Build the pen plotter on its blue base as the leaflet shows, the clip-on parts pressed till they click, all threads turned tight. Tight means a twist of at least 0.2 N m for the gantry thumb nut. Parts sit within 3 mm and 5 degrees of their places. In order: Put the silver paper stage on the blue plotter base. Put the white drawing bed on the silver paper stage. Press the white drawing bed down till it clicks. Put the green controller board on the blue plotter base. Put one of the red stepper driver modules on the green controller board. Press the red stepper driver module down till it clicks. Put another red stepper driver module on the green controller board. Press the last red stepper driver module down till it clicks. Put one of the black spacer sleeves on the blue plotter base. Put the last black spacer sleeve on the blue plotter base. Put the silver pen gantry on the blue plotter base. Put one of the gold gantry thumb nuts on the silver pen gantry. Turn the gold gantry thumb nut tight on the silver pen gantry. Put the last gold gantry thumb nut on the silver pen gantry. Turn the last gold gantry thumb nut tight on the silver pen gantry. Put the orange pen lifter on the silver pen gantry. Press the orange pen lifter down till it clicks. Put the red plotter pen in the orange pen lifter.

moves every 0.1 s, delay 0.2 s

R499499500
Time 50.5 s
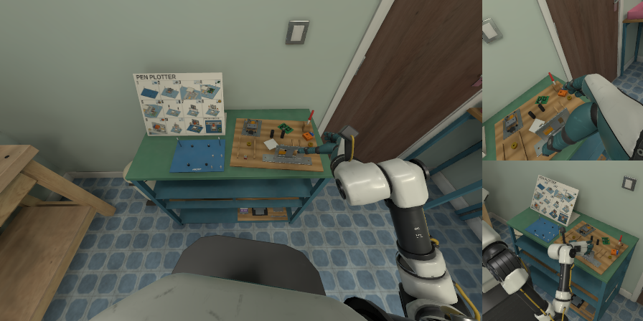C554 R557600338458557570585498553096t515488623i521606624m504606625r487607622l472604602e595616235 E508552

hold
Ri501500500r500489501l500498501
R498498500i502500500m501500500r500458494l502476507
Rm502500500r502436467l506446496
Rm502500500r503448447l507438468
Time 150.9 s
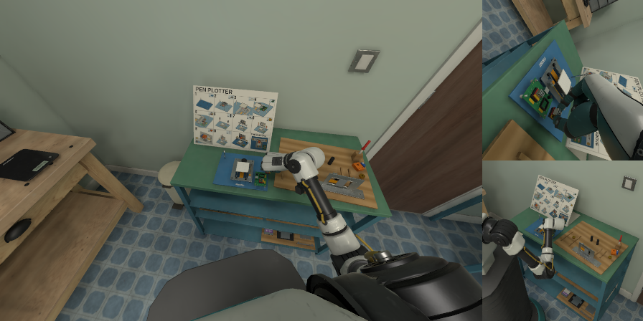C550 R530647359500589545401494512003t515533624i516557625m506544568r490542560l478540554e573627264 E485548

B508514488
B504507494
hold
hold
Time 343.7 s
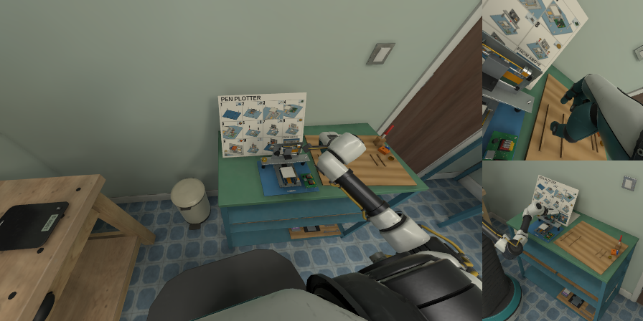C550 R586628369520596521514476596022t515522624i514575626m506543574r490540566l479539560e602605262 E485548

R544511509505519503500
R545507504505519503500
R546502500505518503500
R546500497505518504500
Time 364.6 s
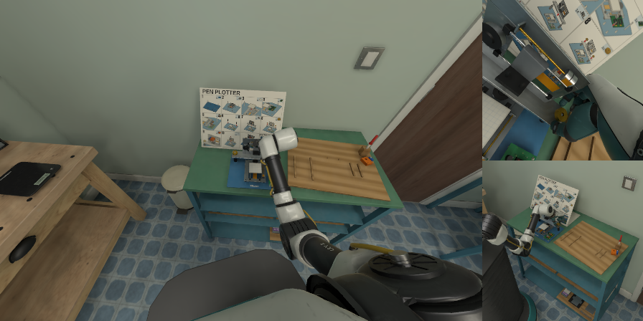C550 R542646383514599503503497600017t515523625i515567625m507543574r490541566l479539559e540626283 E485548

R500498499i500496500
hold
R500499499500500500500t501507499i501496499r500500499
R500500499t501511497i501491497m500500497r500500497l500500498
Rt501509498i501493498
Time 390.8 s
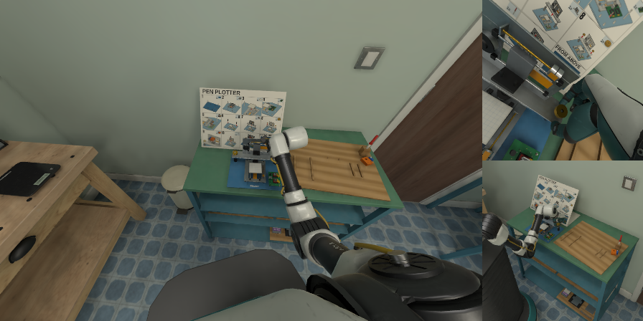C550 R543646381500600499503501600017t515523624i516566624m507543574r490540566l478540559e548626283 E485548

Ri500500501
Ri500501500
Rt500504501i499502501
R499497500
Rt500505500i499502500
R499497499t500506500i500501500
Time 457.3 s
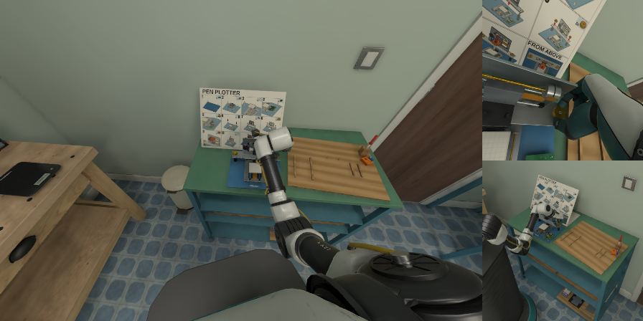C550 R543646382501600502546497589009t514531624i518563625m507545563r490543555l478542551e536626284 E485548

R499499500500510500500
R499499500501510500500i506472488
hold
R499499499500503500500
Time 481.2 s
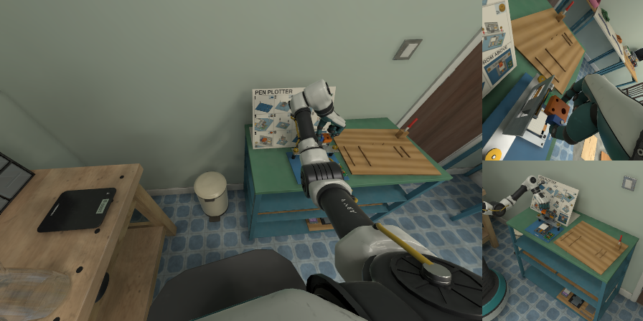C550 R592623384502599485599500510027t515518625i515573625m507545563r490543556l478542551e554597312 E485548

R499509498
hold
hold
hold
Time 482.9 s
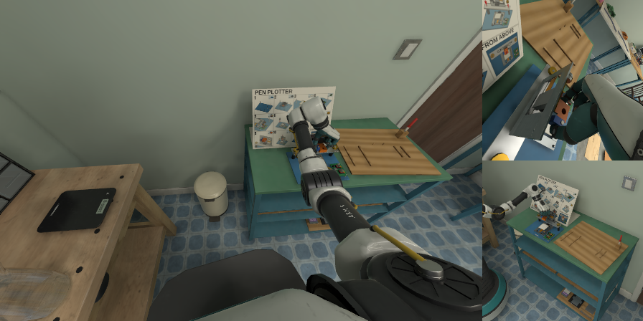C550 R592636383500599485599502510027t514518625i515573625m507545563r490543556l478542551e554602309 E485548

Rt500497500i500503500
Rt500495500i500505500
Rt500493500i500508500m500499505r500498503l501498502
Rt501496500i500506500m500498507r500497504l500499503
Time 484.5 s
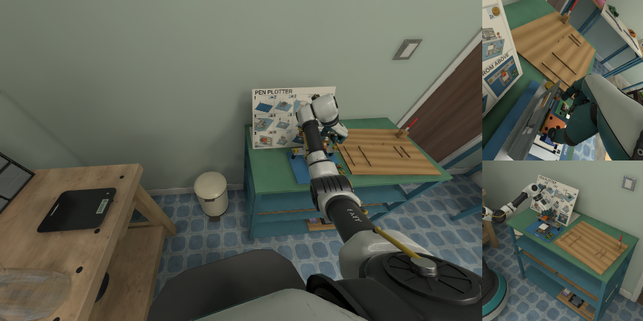C550 R599630387498600505599501511037t515511625i515582626m507544574r490540565l479540559e562604305 E485548

R500509499
R500507499501500500500
R500509498
R499512498t501501500
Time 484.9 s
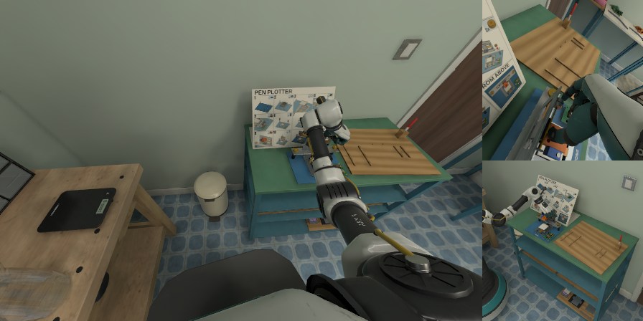C550 R602632389498599514599500511037t515511625i515582626m507544574r490540566l478539560e565606302 E485548

hold
R499511499t501502500
hold
Rt501503500
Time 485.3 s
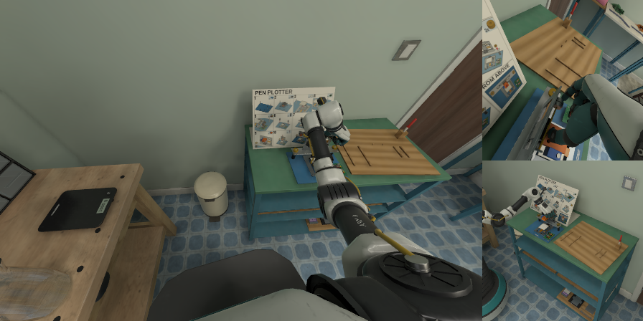C550 R603633389497599515599501511038t515510624i515582626m507544574r490540566l478539560e566607302 E485548

hold
Rt501504501
R498509499t501505501
R498504499
R498497499
R498488499t501505500
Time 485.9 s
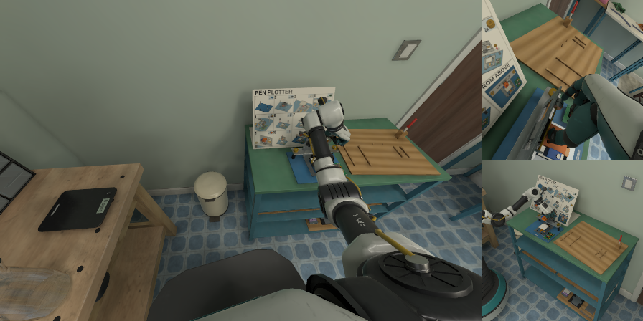C550 R603633389496599515599502511038t514510624i515582626m507544574r490540566l478539560e566606302 E485548

R499479499
R498476498t500499500
R498480498
R499488498t499497500
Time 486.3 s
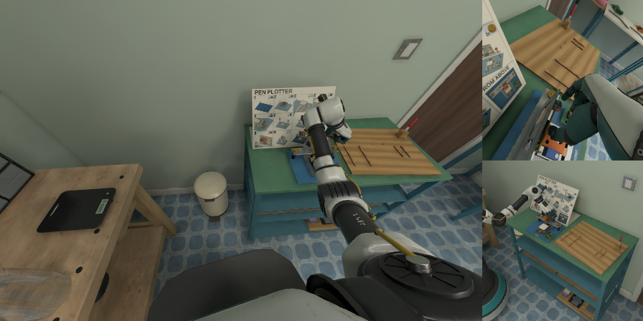C550 R602629388497599514599501511033t516515625i515582626m507544574r490540566l478539560e566605302 E485548

hold
hold
R502498499501497498500t500506500i500494500
R505498498503493496500t500512500i500488500
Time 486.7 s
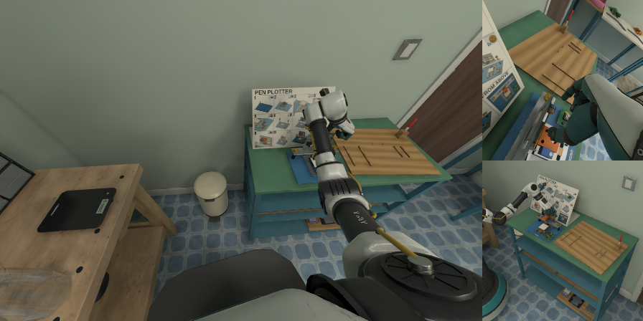C550 R602624388498599514599500511036t515512625i515582626m507544574r490540566l478539560e566604303 E485548

R509498497505489494500t500512500i500488500
R511498496506487492500t500501500i500498500
R510498497505488492500t500505499i501493499m500500499r500500499l501500499
R508498498504491494500t500503500i500496500m499500500r500500501l501500500
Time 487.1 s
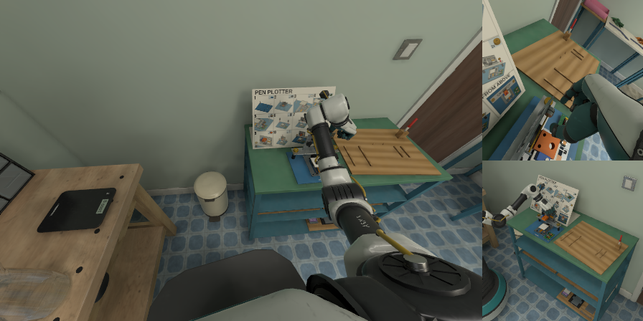C550 R605624388502598518598495520022t515521625i515572626m507544574r490540566l478539560e570607299 E485548

R506498499504492495500
R506498498503492494500t500501500i500498500r500500501
R507498498503492494500t500501500i500499500m500500501
R507498498503492495500
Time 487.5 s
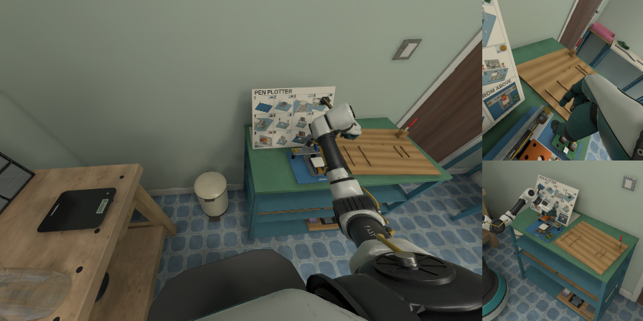C550 R609624388508597525593483534016t515525624i515568626m506543574r490540566l479539559e576610292 E485548

R507498498503492495500
R508498498502491494500
R510498498502488492500
R514498497502485491500
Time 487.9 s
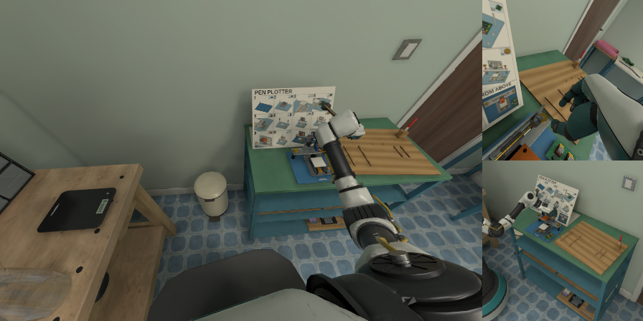C550 R612624388513595530586474544015t515526624i515567626m506543574r490540566l479539560e582611286 E485548

R516498497501484491500
R517497498499483491500
R517497498497482491500
R517497498497482492500
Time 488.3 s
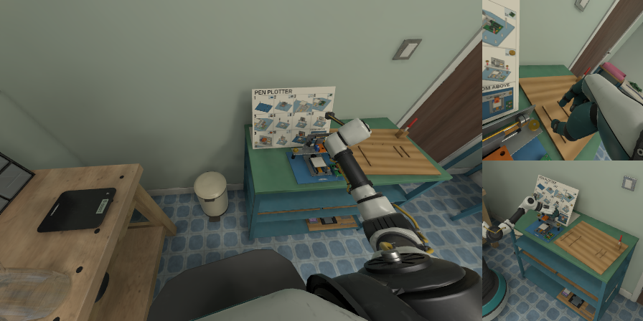C550 R618624388518592534572464559014t515526624i515567626m506543574r490540566l479539560e592608277 E485548

R516497498497482492500
R516497498496483492500
R513497499496486494500
R511497499497489495500
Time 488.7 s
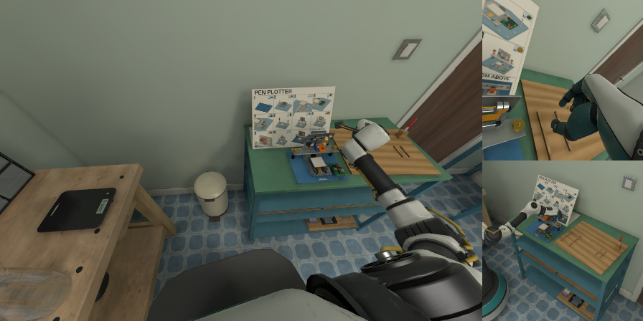C550 R625624388521591535548459578014t515526624i515567626m506543574r490540566l479539560e604598270 E485548

R508498499497491496500
R508498499497492496500
R508497499497492496500
R507498499496492496500
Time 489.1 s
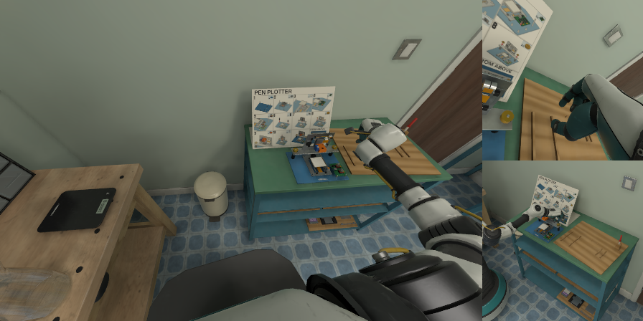C550 R631623387522592534530461587014t515526624i515567626m506543574r490540566l479539560e609591269 E485548

R507498499495492496500
R507498499495492496500
R507497499495492496500
R507497499494492496500
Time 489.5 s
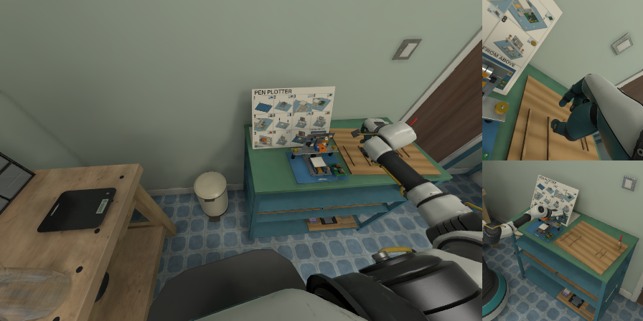C550 R634623387524592531517465592014t515526624i515567626m506543574r490540566l479539560e610588269 E485548

R506497499494492496500
R506498499494493496500
R506498499494493496500
R506498499493493496500
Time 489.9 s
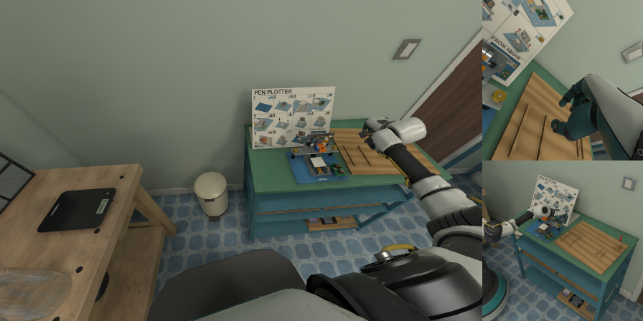C550 R638623387525593526504472596014t515526624i515567626m506543574r490540566l479539560e610586272 E485548

R506497499493493496500
R506497499493492496500
R509497499491490496500
R511497500489489495500
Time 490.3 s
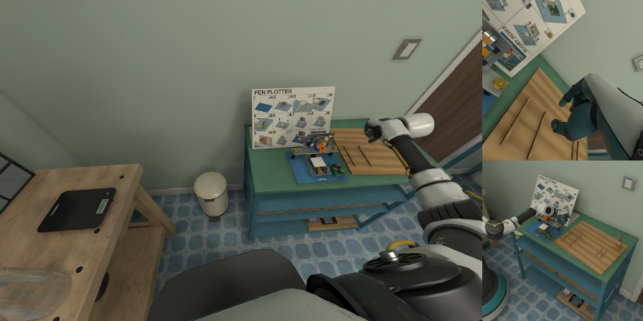C550 R641623387529594520493482598014t515526624i515567626m506543574r490540566l479539560e608586277 E485548

R508498500491490496500
R504498499494492497500
R502497498496496498500
hold
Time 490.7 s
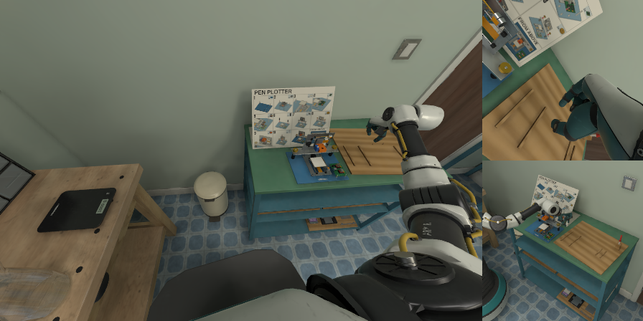C550 R646623387531594511478496597014t515526624i515567626m506543574r490540566l479539560e602586287 E485548

hold
hold
hold
hold
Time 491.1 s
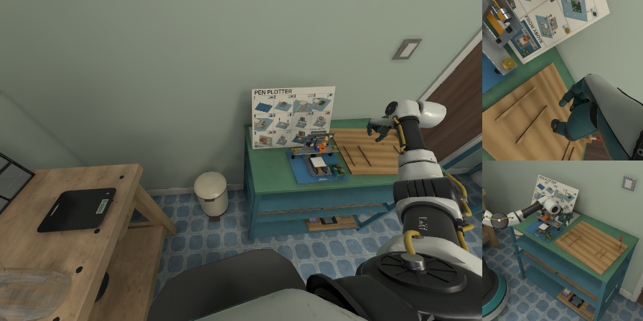C550 R647623387533594509474500597014t515526624i515567626m506543574r490540566l479539560e600585291 E485548

hold
R498497497
hold
hold
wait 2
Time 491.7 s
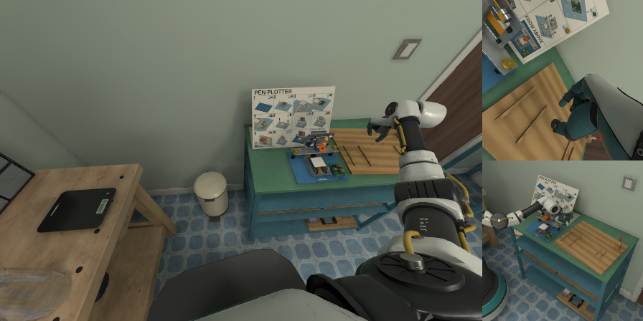C550 R647623387533594509475500597014t515526624i515567626m506543574r490540566l479539560e600585290 E485548

B500498500
B499495501
B498490502
B498486503
B498483504
B497479505
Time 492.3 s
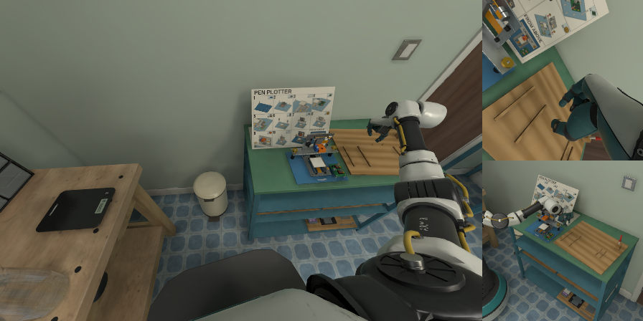C550 R647622387533594509475500597014t515526624i515567626m506543574r490540566l479539560e601585290 E485548

B496475506
B496472506
B495469507
B495466507
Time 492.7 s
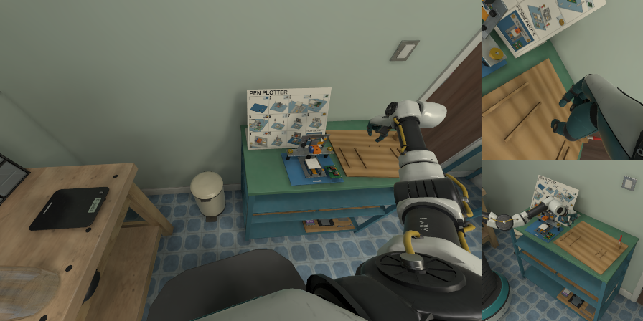C550 R647623387533594509475500597014t515526624i515567626m506543574r490540566l479539560e601585290 E485548

B494463508
B494461508
B494459509
B494458509
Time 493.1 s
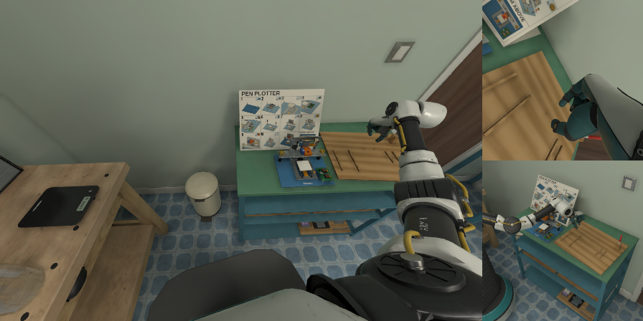C550 R647623387533594509475500597014t515526624i515567626m506543574r490540566l479539560e601585290 E485548

B493456510
B493455510
B493454510
B493453510
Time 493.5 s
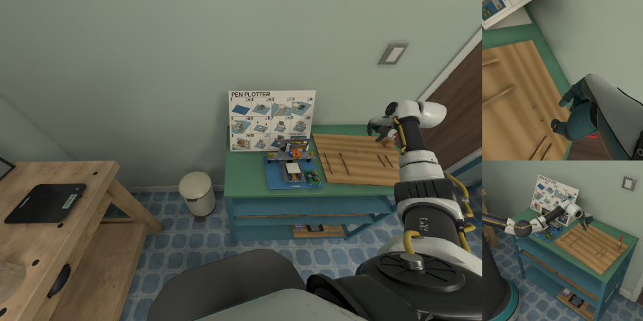C550 R647623387533594509475500597014t515526624i515567626m506543574r490540566l479539560e601585290 E485548

B494454510
B494455510
B493455510
B493456510
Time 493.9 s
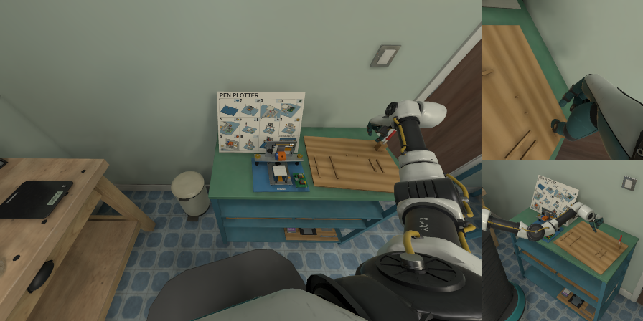C550 R646623387532594509475500597014t515526624i515567626m506543574r490540566l479539560e600585290 E485548

B494458509
B494459509
B494461509
B495464508
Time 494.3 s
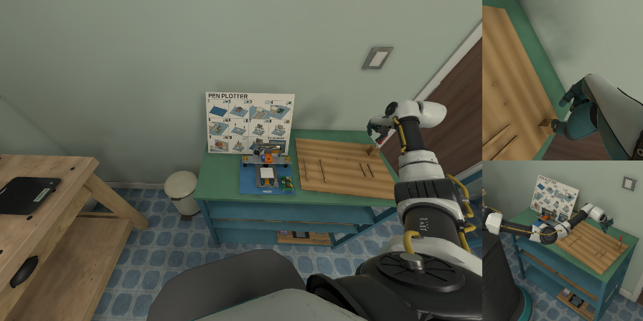C550 R646623387533594509475500597014t515526624i515567626m506543574r490540566l479539560e600585290 E485548

B495466507
B495468507
B496472506
B496475505
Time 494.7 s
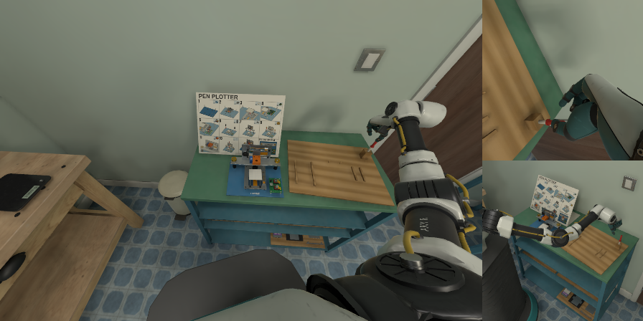C550 R646623387533594509475500597014t515526624i515567626m506543574r490540566l479539560e600585290 E485548

B497479505
B497483504
B498487503
B499490502
